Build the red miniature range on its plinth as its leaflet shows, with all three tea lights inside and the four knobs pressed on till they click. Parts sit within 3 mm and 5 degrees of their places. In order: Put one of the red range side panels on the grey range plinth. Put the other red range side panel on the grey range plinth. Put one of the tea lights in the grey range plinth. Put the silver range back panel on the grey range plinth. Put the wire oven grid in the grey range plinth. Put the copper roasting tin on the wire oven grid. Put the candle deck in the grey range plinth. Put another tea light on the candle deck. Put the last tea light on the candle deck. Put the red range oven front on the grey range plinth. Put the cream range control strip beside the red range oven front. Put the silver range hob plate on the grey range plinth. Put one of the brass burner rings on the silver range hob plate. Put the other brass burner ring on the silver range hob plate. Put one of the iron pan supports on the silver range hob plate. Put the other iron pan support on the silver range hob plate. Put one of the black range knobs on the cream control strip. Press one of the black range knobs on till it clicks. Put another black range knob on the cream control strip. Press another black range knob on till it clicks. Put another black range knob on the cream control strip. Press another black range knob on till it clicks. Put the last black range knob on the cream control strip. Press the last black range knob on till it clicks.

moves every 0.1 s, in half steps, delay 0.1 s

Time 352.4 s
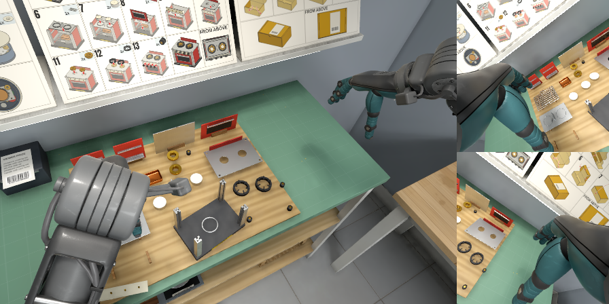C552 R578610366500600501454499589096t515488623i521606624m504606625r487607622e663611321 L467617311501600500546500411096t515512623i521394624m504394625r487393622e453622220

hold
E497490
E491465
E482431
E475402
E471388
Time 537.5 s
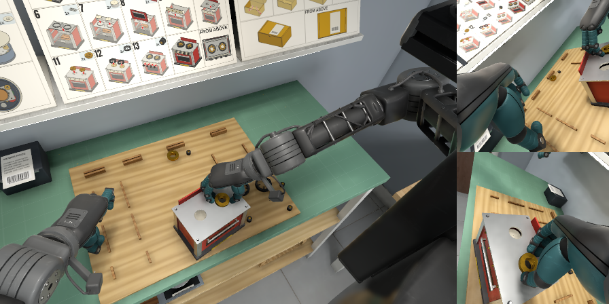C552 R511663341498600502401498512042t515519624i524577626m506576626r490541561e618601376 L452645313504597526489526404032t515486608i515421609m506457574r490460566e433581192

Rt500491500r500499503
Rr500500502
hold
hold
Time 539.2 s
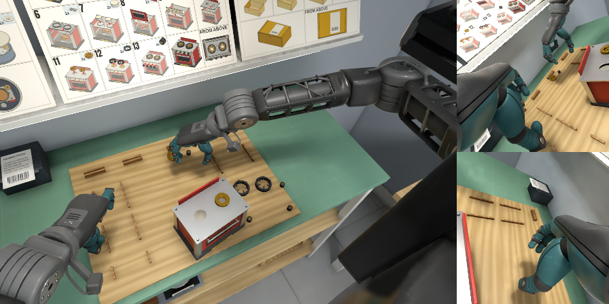C552 R487665374498600501401498511055t515511624i524581626m506581625r490540566e601598377 L452645313504597526489526404032t515486608i515421609m506457574r490460566e433581192

R443558578
R445558576e428524477
R447558573
R452554566
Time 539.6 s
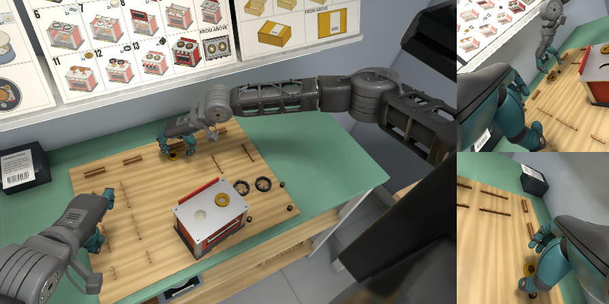C552 R477676387499600501401498511055t515511624i524581626m506581625r490540566e590602374 L452645313504597526489526404032t515486608i515421609m506457574r490460566e433581193

R467552545
R483544523
R497528508
hold
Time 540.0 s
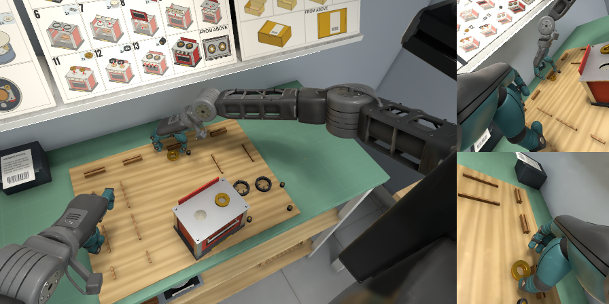C552 R471685395498600500401498511055t515511624i524581626m506581625r490540566e578608368 L452645313504597526489526404032t515486608i515421609m506457574r490460566e433581193

hold
R500500500500502500500
hold
hold
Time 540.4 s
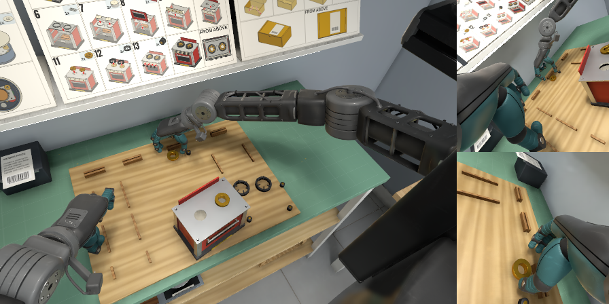C552 R471686395498600501401498512055t515511624i524581626m506581625r490540566e577609367 L452645313504597526489526404032t515486608i515421609m506457574r490460566e433581193

hold
R498512499
R500522497502500501500
R501526496
R501522498
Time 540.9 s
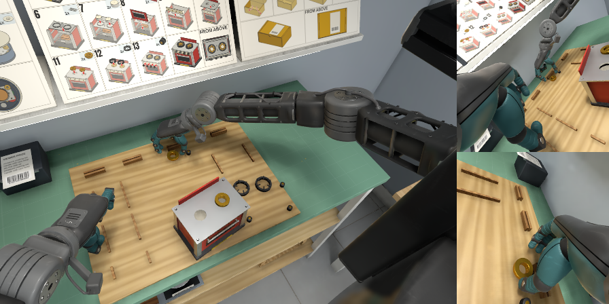C552 R471688395498600501401498512055t515511624i524581626m506581625r490540566e577611366 L452645313504597526489526404032t515486608i515421609m506457574r490460566e433581193

R500520500
R500516500
R502512501
hold
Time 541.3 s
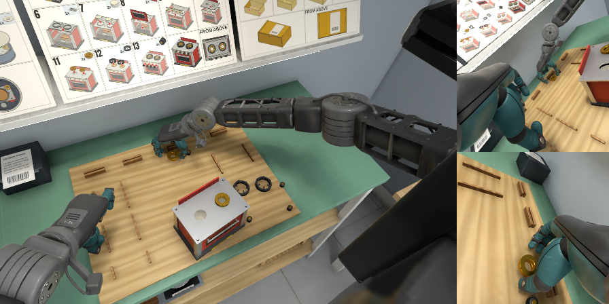C552 R471692395498600501401497512055t515511624i524581626m506581625r490540566e576613364 L452645313504597526489526404032t515486608i515421609m506457574r490460566e433581193

hold
Rt500505500i500495500m500495500
hold
Rt500505500i500495500m500495500
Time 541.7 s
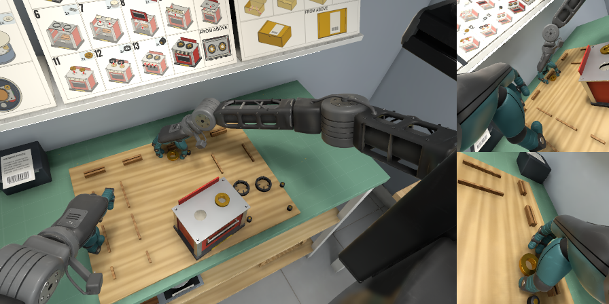C552 R471692395498600501401497512048t515515624i524578626m506577625r490540566e575613364 L452645313504597526489526404032t515486608i515421609m506457574r490460566e433581193

Rt500504500i500494500m500495500
Rt500504500i500494500m500495500
Rt500504500i500494500m500495500
Rt500504500i500494500m500495500
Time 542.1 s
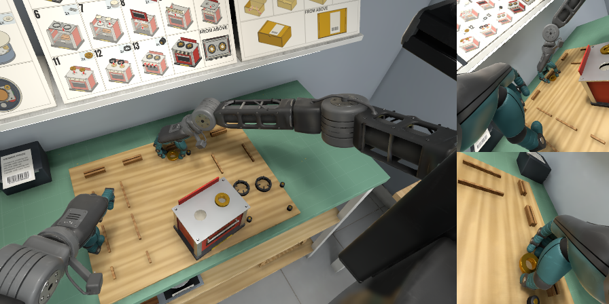C552 R472692395498600501401498512037t515519624i524571626m506571625r490540566e575613364 L452645313504597526489526404032t515486608i515421609m506457574r490460566e433581193

Rt500504500i500494500m500495500
Rt500504500i500494500m500495500
Rt500501500i500498500m500499500
Rt500505499i499497499m500499499r500500499
